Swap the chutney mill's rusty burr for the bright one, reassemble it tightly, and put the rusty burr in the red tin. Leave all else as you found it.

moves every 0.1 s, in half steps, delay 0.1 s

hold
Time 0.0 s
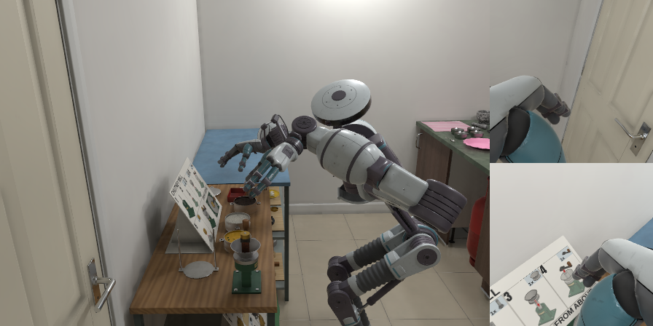C520 R482655689438558447438504578119t521486652i530629654m506630655e531660802 L504618543425566489499515599119t521513652i530370654m506370654e629625510

hold
Ri501500500m501500500
Ri503500500m502500500
Rm503500500
Ri503501500
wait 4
R500494500e497522490 L500496500e511482504
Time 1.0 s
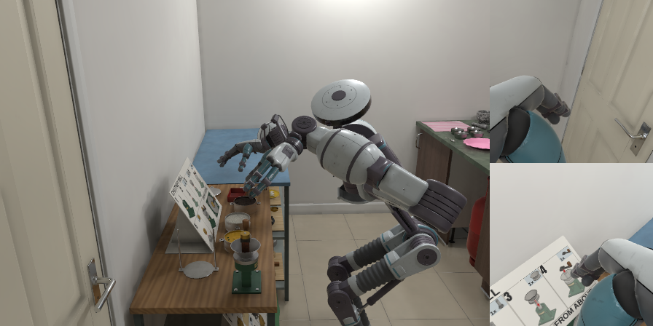C520 R482654689438558447438504578119t521486652i534630654m509630655e531660802 L504618543425566489499515599119t521513652i530370654m506370654e629625510

R502482499e495558471 L502484499e529444515
R502468499e496576455 L504468499e543412523
R502456499e498570446 L504454499e542398525
R500446500500500503500e499558440 L503444500501500502500e536398523
R500448500e503530452 L500448500e525414519
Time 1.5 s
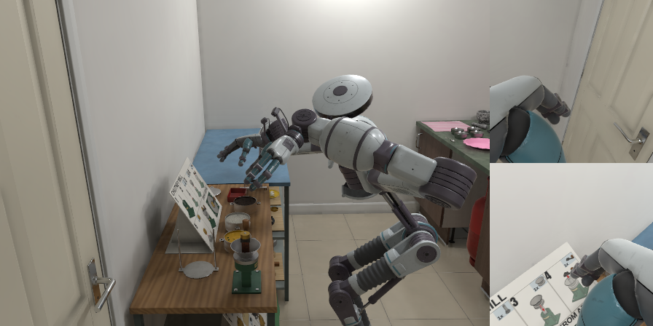C520 R483647689439558447437505578119t521486652i534630654m509630655e530671794 L504611543426566489499516599119t521513652i530370654m506370654e635611513

R499456498e505502471 L500454500e518428514
R499458498e505478484 L500458500e515436509
R500458500e506472488 L500456500e515436509
R501460502e507470492 L500460500e512442509
R500462500e507470492 L502462499e511446507
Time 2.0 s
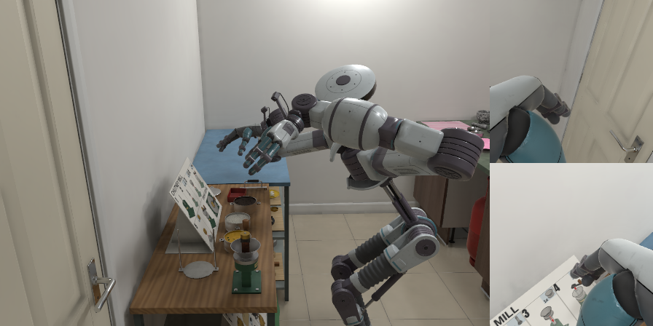C520 R483635689438558447437504578119t521486652i534630654m509630655e531672787 L504599543425565489499515599119t521514652i530370654m506370654e639592517

R499460498e505470491 L500460500e511444507
R499460498e505470491 L500458500e509442508
R500460500e505472491 L500460500e508442507
R500462500e507474489 L500462500e509440508
R500466500e510476490 L498464501e509436508
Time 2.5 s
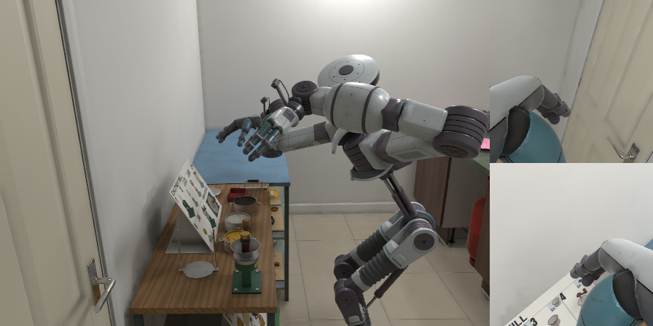C520 R483625689438558447437504578119t521486652i534630654m509630655e532664785 L504589543425565489499515599119t521513652i530370654m506370654e642577519

R500476500e516480498 L497474500e506436508
R498490501499500498500e514490499 L497488500499500498500e506452508
R498500501e507500499 Le505476506
hold
L500498500
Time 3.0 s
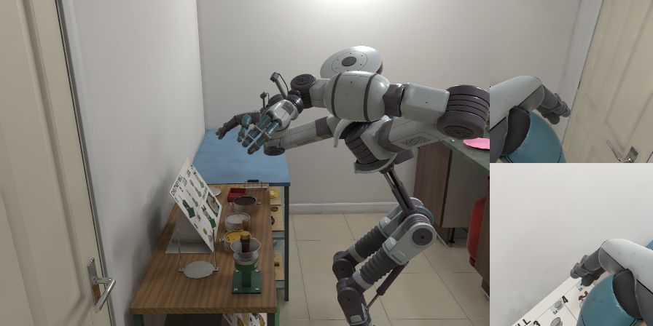C520 R482622689438558447437505578119t521486652i534630654m509630655e535661784 L504585543426566489499516599119t521514652i530370654m506370654e643564521

hold
hold
B500501501
B499505505
B498511512
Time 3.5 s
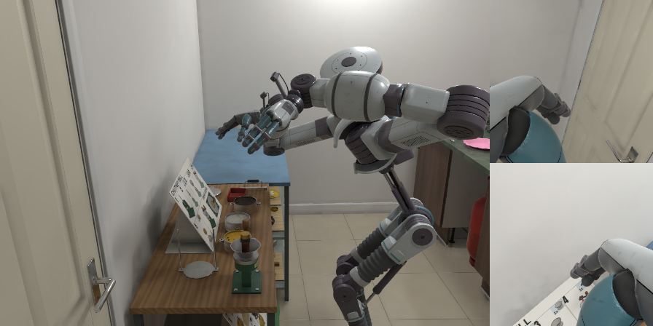C520 R482621688439558446437505577119t521486652i534630654m509630655e535661783 L504584542426566488499516599119t521514652i530370654m506370654e644565520

B496517519
B495523525
B494528530
B493533535
B492535538
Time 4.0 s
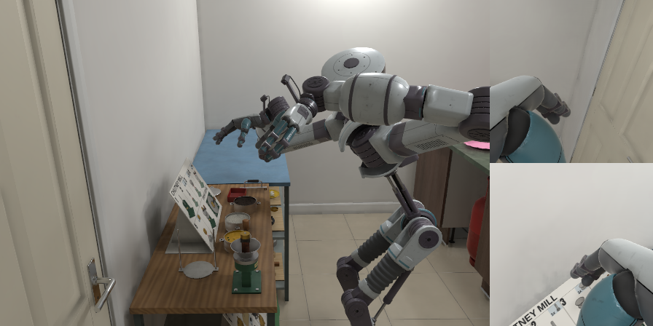C520 R482621661444558441430505571119t521486652i534630654m509630655e526661761 L517584518427566482490516598119t521514652i530370654m506370654e658564509

B491537540
B491538541
B491539542
B492537541
B492535538
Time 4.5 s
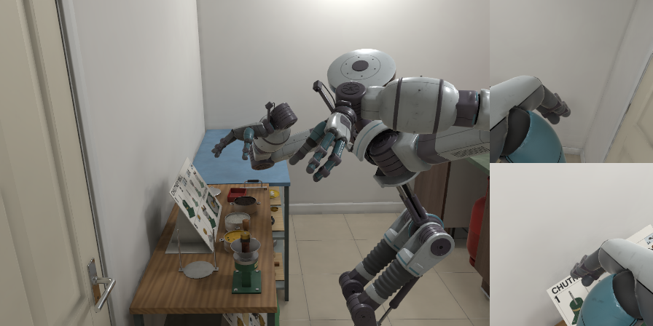C520 R486621623452558434422505562119t521486652i534630654m509630655e517661732 L539584486430566473477516596119t521514652i530370654m506370654e677565497

B493531534
B494527529
B495522524
B496517518
R498500504500500500500 B498511512
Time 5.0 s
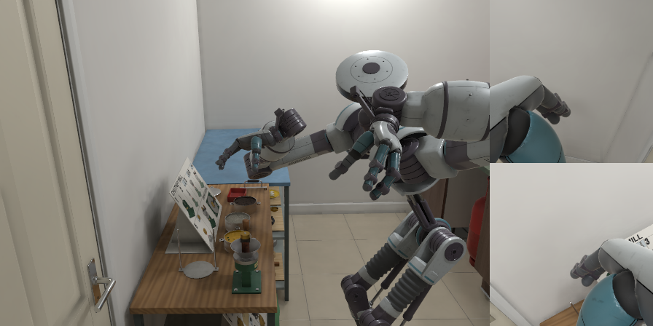C520 R493621593459558430416505553119t521486652i534630654m509630655e512661702 L560585462433566466467515593119t521514652i530370654m506370654e698565487

hold
hold
hold
R500500503
hold
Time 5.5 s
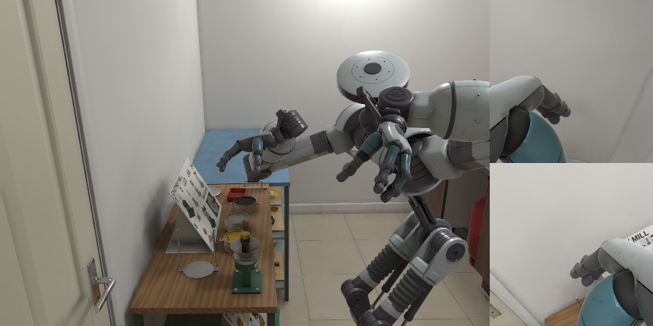C520 R494621590460558429415505552119t521486652i534630654m509630655e511661697 L563584460434566465466516593119t521514652i530370654m506370654e702565485

L502502496
hold
hold
hold
hold
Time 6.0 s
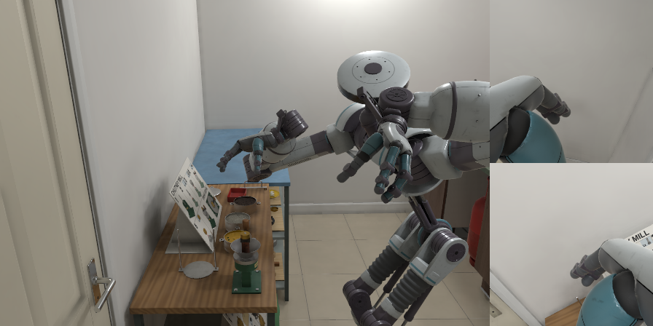C520 R494621589460558429415505552119t521486652i534630654m509630655e511661697 L563585459434566464466516593119t521514652i530370654m506370654e702565485

Ri500499500
R500502497502500499500t500503501i500496501m500496500e497488502
R501506494506500498500t500507501i500493501m500493500e491476505
R500510490508500497500t500510501i500491501m500490500e486460508
R501514484511498494500t500511500i500490500m500489500e483452508
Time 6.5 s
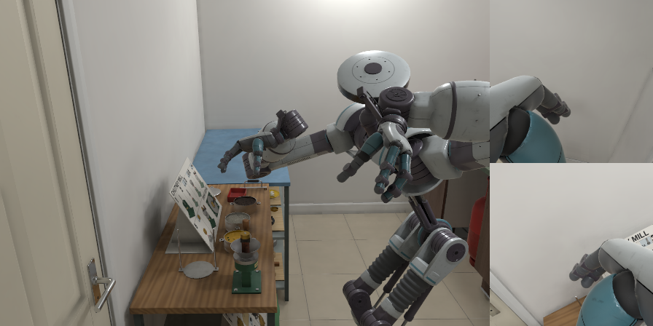C520 R494622588460560431415504552113t521492653i534624655m509625654e511659697 L563585459434566464466516593119t521514652i530370654m506370654e702564485

R501516482512498493500t500510500i500490500m500489500e482440506
R501520479517498492500t500510500i500490500m500489500e480434500
R502524476520498490500t500510500i500490500m500490500e479426496
R499526473521498488500t500511500i500490500m500489500e480426490
R501528472521498488500t500511500i500489500m500489500e482428483
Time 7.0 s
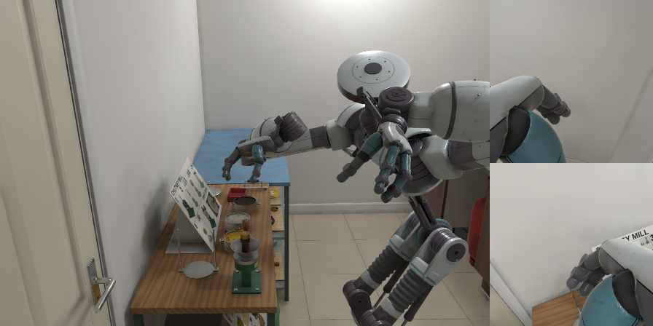C520 R494629583466572440414503552076t522510653i534606655m509606655e505640697 L563584459434566464466516593119t521514652i530370654m506370654e702564485

R501530472524496489500t500511500i500489500m500489500e484434477
R501528472524496489500t500510500i500489500m500489500e486438473
R500526470521498488500t500509500i500495500m500495500e490442467
R500528470521498488500t500507500i500495500m500495500e491446466
R501528469521498488500t500502500i500496500m500496500e492450463
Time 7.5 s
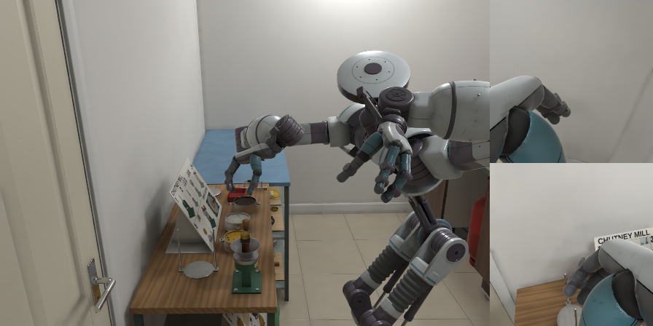C520 R495636576474584453414502551049t521523653i534593655m509593655e502628692 L563584459434566464466516593119t521514652i530370654m506370654e702564485

R502530470523496487500t500502500e493456462
R501530469523498490500t500507499i499495499m500496499e496458455
R500532467523498490500t499500500i500499500m501500500e497452457
R501534466523498490500t500499500i500501500m500501500e499446456
R500536470521496488500t500498500e503442455
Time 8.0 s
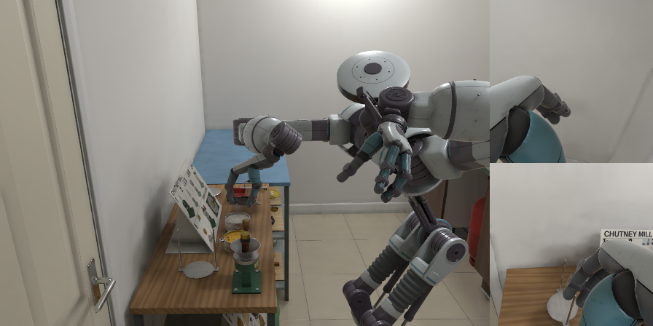C520 R495645568485595472413500549041t521527653i534588655m509589654e501613679 L563585459434566464466516593119t521514652i530370654m506370654e702564485

R501534472521496488500e504442456
R499534476521498488500e506446455
R500532477521498488500e507450454
R499528483520498490500e508458458
R499524488518498491500e507468467
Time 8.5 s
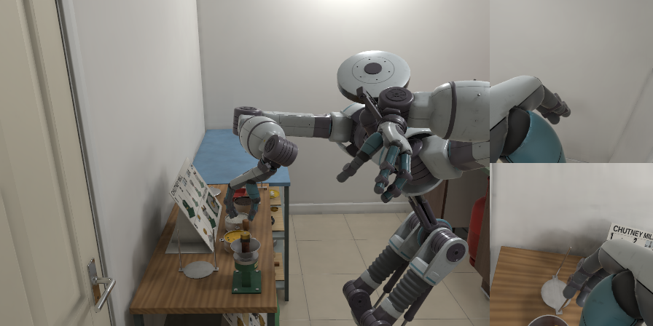C520 R495653563494599488412500547042t521527653i534589655m509590654e502602670 L563585459434566464466516593119t521514652i530370654m506370654e702564485

R499520493515498493500e506474475
R499516496512498496500e507472477
R499510496508500497500e507472482
R499508498506500495500e504478489
Re504488495
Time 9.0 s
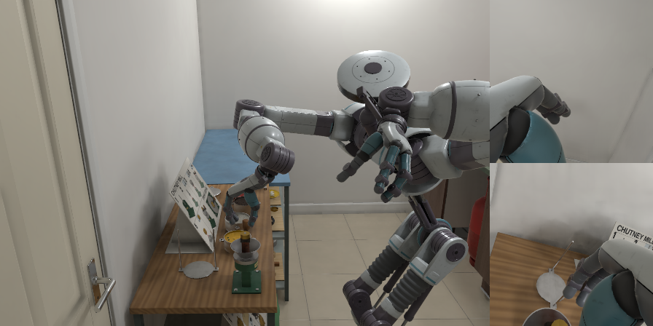C520 R495658562500600499411500547042t521527653i534589655m509590654e504594662 L563585459434566465466516593119t521514652i530370654m506370654e702565485

hold
hold
hold
hold
R508508504i500499500e504480499
R513520510t501507499i500496499m500497499e506466505
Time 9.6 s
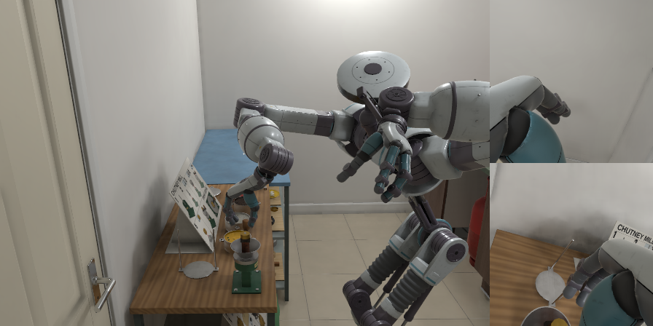C520 R495658562501600500411501546042t521527653i534589655m509590654e504593662 L563584459434566464466516593119t521514652i530370654m506370654e702565485

R513536510t500501500i500498500m500499500e509462498
R508550507500500500500t500504500i500497500m500498500e506476495
R502542503t501512498i499494499m500494499e504490489
R501532502t500500501i500499500m500499500e499506496
R500514500t499495501i500503501e499506498
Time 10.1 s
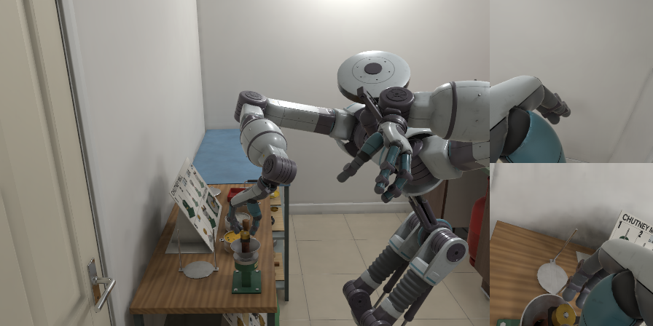C520 R498668564500600500411500546028t522536652i533583654m509584653e505587661 L563584459434566464466516593119t521514652i530370654m506370654e702564485

Ri501504501
Ri500502500
Rt500502500i500497500m500499501
Rt500507500i500493500m500495501
Rt500510500i500490500m500492500
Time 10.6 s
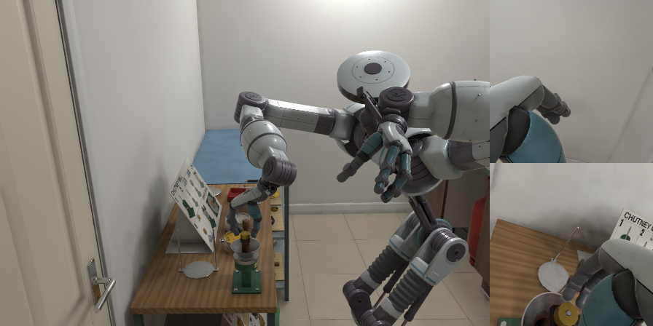C520 R498669564500600500411500546036t521530653i534585655m509586655e505588661 L563584459434566464466516593119t521514652i530370654m506370654e702565485

Rt500505500i500494500m500494500
Rt500499500i500499500m500494500
Rt501506498i499495498m500498499
Rt502519495i498489497m500493497
Rt503530490i498484495m499490494
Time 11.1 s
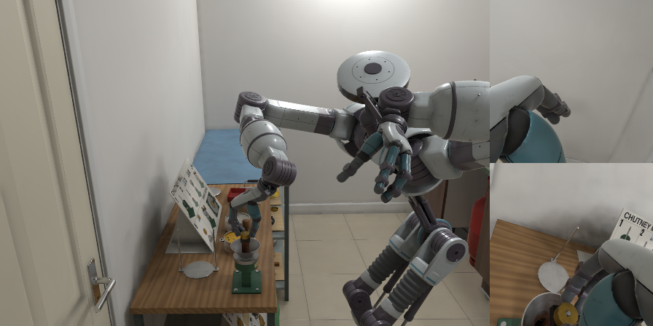C520 R498669564500600500411500546023t521535653i534580655m509577654e505588661 L563585459434566464466516593119t521514652i530370654m506370654e702565485

Rt504532489i498482495m499489495
Ri497481494
R497500500i497481494
hold
R497502500
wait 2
R498502501500484500500t504529490m500493497
R498502501500466500500
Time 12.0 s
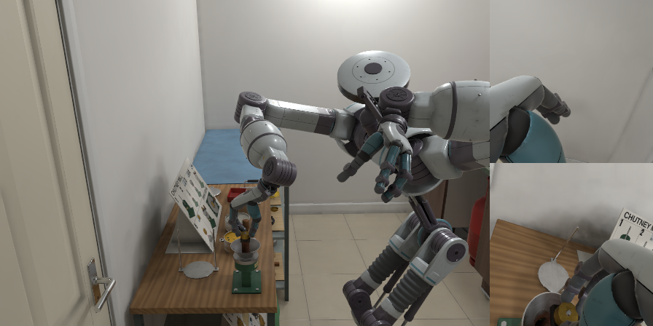C520 R498669564500600500411500546020t521537653i535580655m508574652e505588661 L563584459434566464466516593119t521514652i530370654m506370654e702565485

R497502500500448500500e497488548
R496502501499434498500
R494502499499418498500t500529490m501495498e496492584
R496502498499406498500
R496502498499396498500t496528490m501496499e499508610
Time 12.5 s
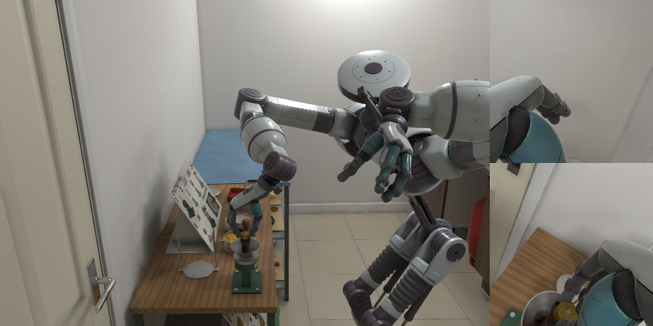C520 R497669564500600501400500495020t526537653i535580655m508573652e505586678 L563584459433566465466516593119t521514652i530370654m506370654e702565485

R498502497498390497500i497482494
R498502497496398498500t500527491i496482494e503522596
R499504498496410498500t502526491m500493497e508502569
R499504498498420497500i496483494
R499504498498426497500e505504536
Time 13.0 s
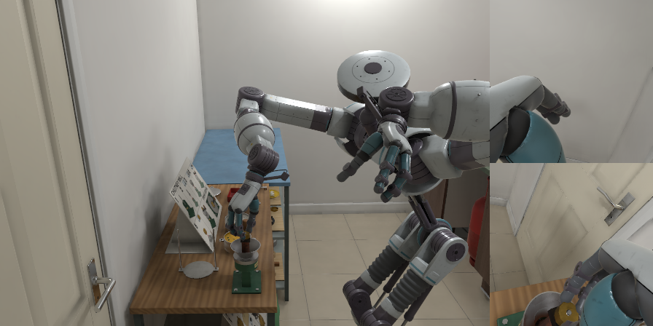C520 R497669564499600501432500426020t520538653i535580655m508576653e506587695 L563584459434566465466516593119t521514652i530370654m506370654e702564485

R499504498498432497500
R500502497498434497500t504528490i496482494m501492497
R500502497498436497500e493536508
R500502497499436496500
R502502496500434497500
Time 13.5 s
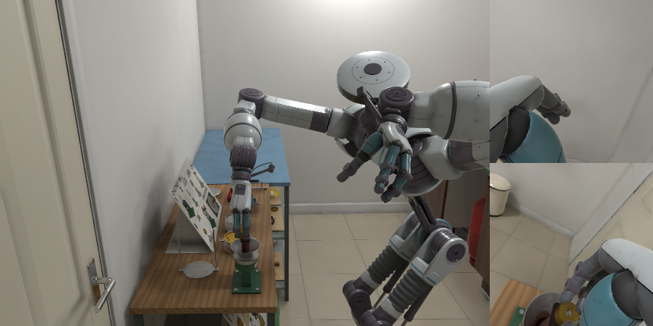C520 R496669564499600500485500401020t519538653i535580655m508576653e506592701 L563584459434566465466516593119t521514652i530370654m506370654e702565485

R502502496500432497500e485576481
R503502498500428497500
R505502496500418497500
R505502496500408497500e487562424
R505502496502396499500t506528491
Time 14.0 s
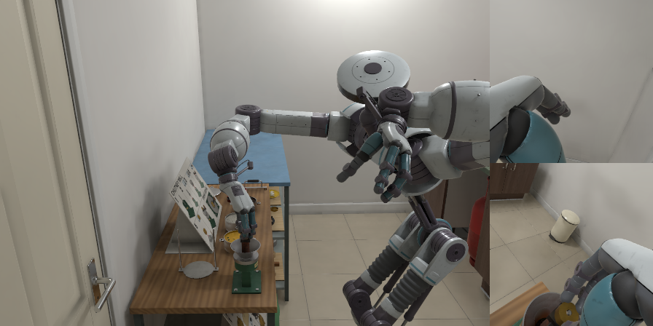C520 R496669563499600500545500410020t519538653i535580655m508576653e502609695 L563584459434566464466516593119t521514652i530370654m506370654e702564485

R506500495502386499500e494528378
R506500495502380499500e501514368
R506500498503382500500t505524493i497484495m500493498e506500364
R506500498503398500500t501510497i499493498m500497499
R504500499506422501500t499500500i500501500m500501500e511492410
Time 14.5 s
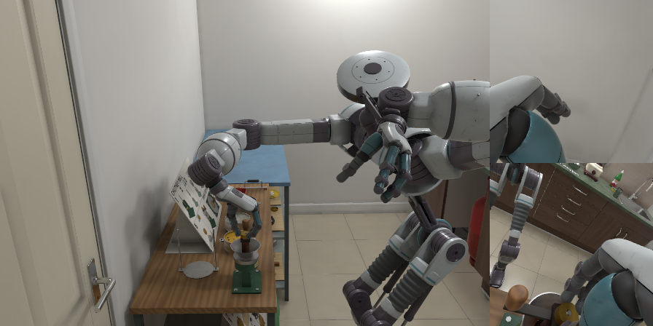C520 R497669562500600498599500485020t520537653i534580655m509576653e501616668 L563585459434566464466516593119t521514652i530370654m506370654e702564485

R504500499506456501500t499500500
R503498500504488502500t499500500m500502500
R500500503501526502500i500501500m500502500
R498500504501558502500t500499499i500502500m500503500e491502557
R499500506500588500500t500497499i500505499m500506500
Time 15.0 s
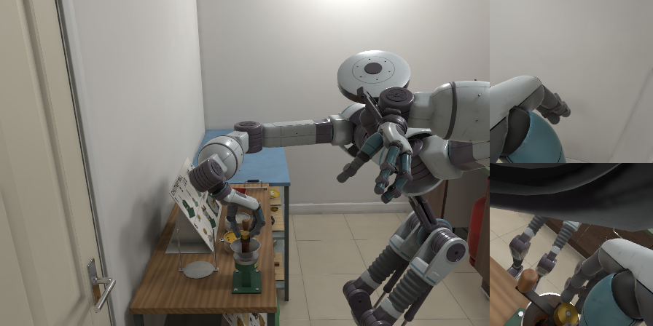C520 R497669562500600500600500509025t519534653i535582655m508578653e502616662 L563585459434566465466516593119t521514652i530370654m506370654e702565485

R499498506500608500500t502496500i499503500m500505501e491496616
R499498506499616498500t503497500m500504501
R501498504497616500500t502499500i499500500e502474627
R502502503497608500500
R501498502496598501500t500501500m501501500e511446593
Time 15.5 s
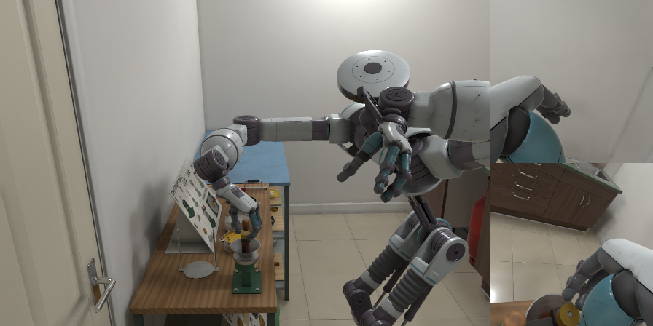C520 R497669563499600502567502426034t521530653i534585655m509584654e502611689 L563585459434566465466516593119t521514652i530370654m506370654e702565485

R501498502496588501500
R501496502496578501500e515426549
R501498502497568500500
R498498501497564500500
R501502502498562501500e518416504
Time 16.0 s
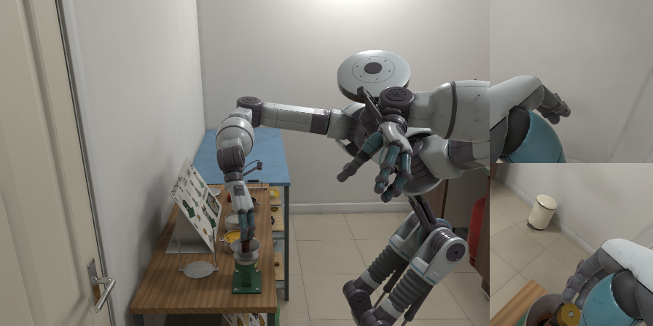C520 R497669563501600501505501400034t521531653i533585655m509585654e505594700 L563584459434566464466516593119t521514652i530370654m506370654e702564485

R500500500500562503500e516426498
R503500500500560503500e506472495
R503498500500560503500e494522499
R500500500500562503500e488546494
R497498500500570503500
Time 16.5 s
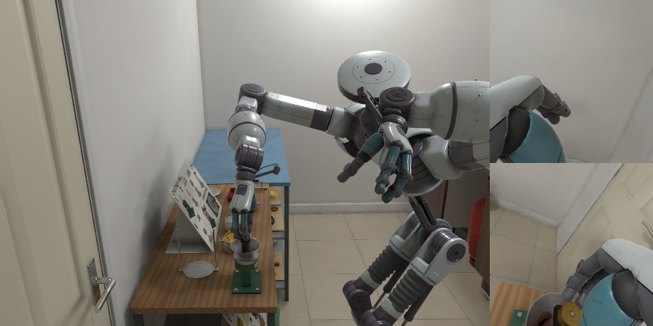C520 R498669564501600500454501411034t521531653i533585655m509585654e506590699 L563584459434566465466516593119t521514652i530370654m506370654e702564485

R499500498501580502500
R500496497501588502500
R502498496502598503500e495484408
R502500499502610503500e499478387
R502500499504616505500
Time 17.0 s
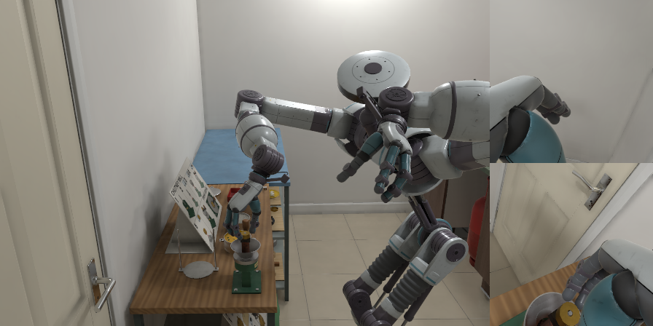C520 R497669564502600499410501457034t521531653i533585655m509585654e504590688 L563584459434566464466516593119t521514652i530370654m506370654e702564485

R499500498505614504500t500501500i500498500m500499500e505500372
R500498497505596504500t500504500i500495500m500496500
R500496497505570504500i500495500e507506421
R502496499504538502500i500495500m500496501
R501498502t501500500i500499500m499500500
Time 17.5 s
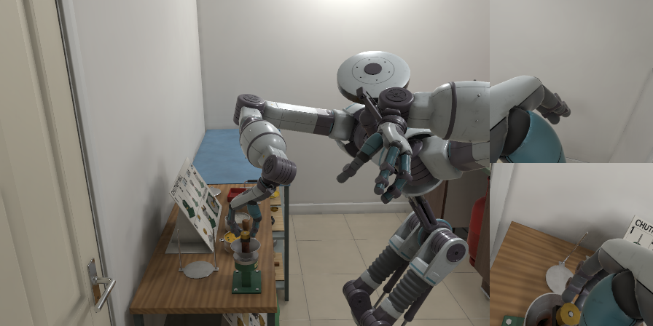C520 R497669563500600499409501541028t521533653i533581655m509582654e504591663 L563585459434566464466516593119t521514652i530370654m506370654e702564485

Rt501511497i499494498m499495498
Rt502523493i498489496m499490495
Rt502524493i498488496m500490496
R498500501500478500500t501519495i499491497m500494498
R498500501500444500500t501519495i499489497m500493498e498482550
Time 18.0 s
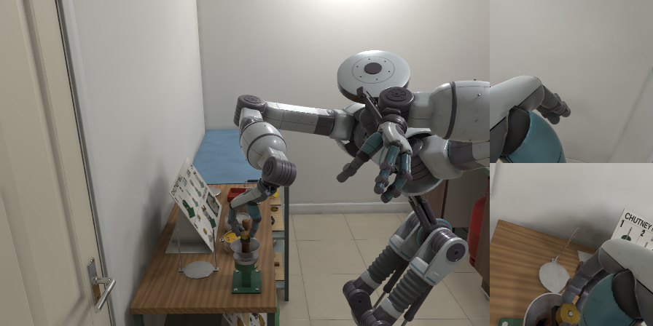C520 R498669563500600500411500546022t522536652i533579654m509578653e504591662 L563585459434566465466516593119t521514652i530370654m506370654e702564485

R500500503499412498500i499490497
R500500503499392498500t503520494i498489497m500492497e496490612
R497502502497386500500t503522494m499491497
R498502501496386498500t503521494e500516621
R498502501496394498500
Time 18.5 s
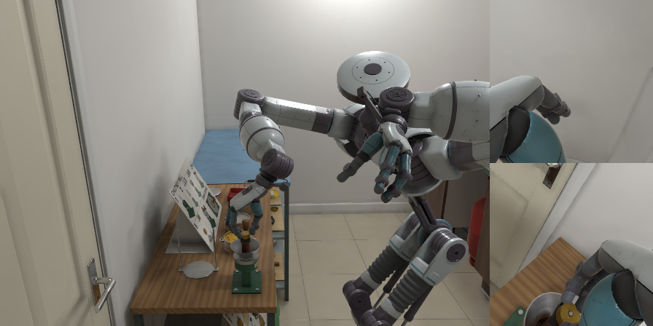C520 R498669563499600501406500467022t521536652i533579654m509578653e504589686 L563584459433566465466516593119t521514652i530370654m506370654e702565485

R498502501496406498500m500492497e508504579
R498502501496418498500e509496561
R498502501498424497500
R500502500498428497500
R500502500498432497500
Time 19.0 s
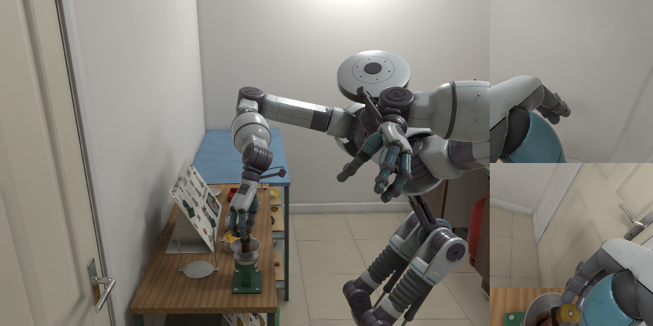C520 R497668563499600501455501411022t521537653i533580654m508578654e506590700 L563584459434566465466516593119t521514652i530370654m506370654e702564485

R500502500498434497500
R500502500498436497500e493538501
R499502498499436496500
R500500497500434497500e488560481
R502500499500432497500
